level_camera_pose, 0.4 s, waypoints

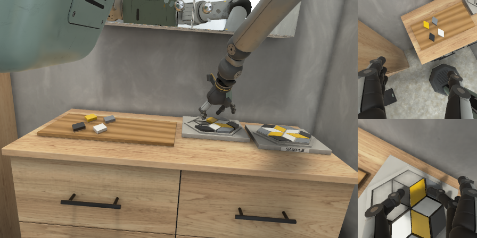R 149 257 941, -8 82 57, 87 -22 44, 49, tips 0 -37 145, 23 88 140, 0 30 147, -23 88 139. L -484 -19 625, 13 90 41, 86 11 -50, 126, tips 0 76 145, 23 -74 147, 0 -74 147, -23 -74 147. Base. Camera 315, 2 29 96, 100 -7 0
R537564485492582557587478544049t500500500i500500500m500500500r500500500 L379495406513590541586511450126t500500500i500500500m500500500r500500500 B500500500

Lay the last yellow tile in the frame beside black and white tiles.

R500559481487584552586484549052t500501500i500514490m500504499r500514490
